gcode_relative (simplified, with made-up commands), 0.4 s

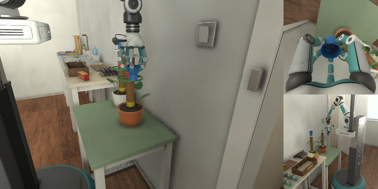R 512 -100 358, 0 0 -100, 42 91 0, 48, tips 0 -32 146, 31 -9 146, 19 26 146, -19 26 146, -31 -10 146. Camera 289 -809 510, 33 87 -36, 94 -35 1

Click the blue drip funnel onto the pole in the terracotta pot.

G91 G1 X5.7 Y38.4 Z86.2 A0.0 B0.0 C0.0 S33.8
